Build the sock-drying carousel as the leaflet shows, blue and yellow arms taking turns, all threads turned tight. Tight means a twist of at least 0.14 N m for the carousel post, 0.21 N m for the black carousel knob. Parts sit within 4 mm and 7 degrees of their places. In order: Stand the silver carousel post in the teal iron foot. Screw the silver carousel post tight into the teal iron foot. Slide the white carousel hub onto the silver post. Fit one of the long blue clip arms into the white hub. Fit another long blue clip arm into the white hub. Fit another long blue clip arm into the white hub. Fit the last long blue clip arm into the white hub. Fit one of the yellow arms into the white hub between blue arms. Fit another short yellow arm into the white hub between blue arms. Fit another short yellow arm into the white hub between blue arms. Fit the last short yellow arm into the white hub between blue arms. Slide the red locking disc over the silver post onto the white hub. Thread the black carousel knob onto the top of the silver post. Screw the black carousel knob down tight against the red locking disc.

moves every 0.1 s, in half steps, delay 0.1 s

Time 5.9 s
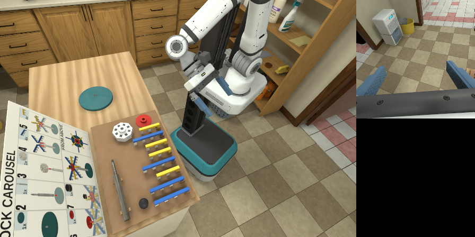C553 R542616358569551448435510424110e567538433

R502500499 B481486481
B490486480
B495486475
B496486473
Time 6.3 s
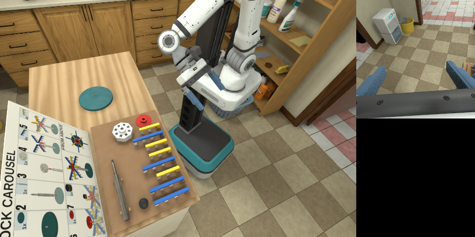C553 R535616363568551447435510425110e562538438

B496487466
B497487455
R499500498 B497487443
R498500501 B497488434
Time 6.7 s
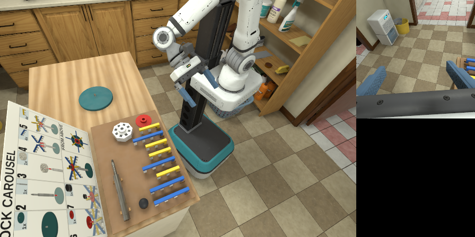C553 R529616365565551443430510429110e560538438

B497488422
B497488412
B496489404
B497490396
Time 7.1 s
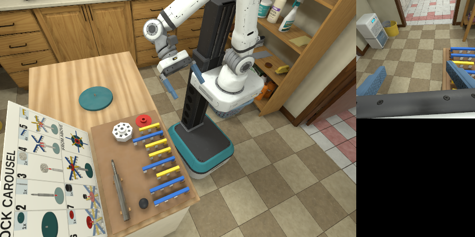C553 R515616372556551434420510440110e556538440

R498500501500502500500 B498489387
B497491384
B497493382
R503496508 B499491378
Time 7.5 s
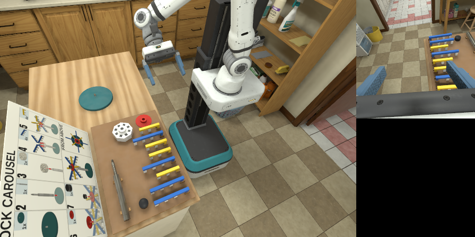C553 R496617386540551424409510459110e551538444

B501493380
B497499393
B498497391
B499496394
